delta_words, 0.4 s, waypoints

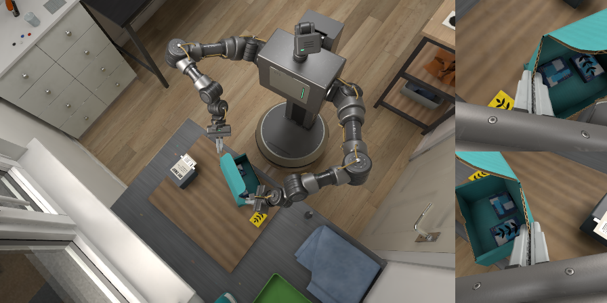R -226 1296 434, -5 59 -80, -98 -17 -7, 3. L -94 1293 190, -66 75 6, 22 11 97, 2. Base. Camera 1478, -14 94 31, 99 14 0

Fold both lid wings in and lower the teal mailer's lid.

R left 2 near 1 cw 1 open 1 L right 0 ccw 2 open 1 B500500500
